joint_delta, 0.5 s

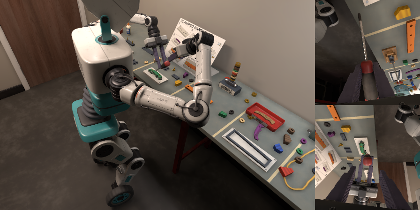R joints 92 57 -62 113 -54 77 -28, 384 -90 320, 0 71 -71, -100 0 0, 56. L joints 86 53 -78 120 110 -61 154, 385 40 191, 0 -66 -75, 100 0 0, 27. Torso joints 324. Base. Camera -134 -875 889, 35 63 -70, 90 -44 5

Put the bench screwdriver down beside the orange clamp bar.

R500501501502501501501500 L500502500502499501501473 B465506326
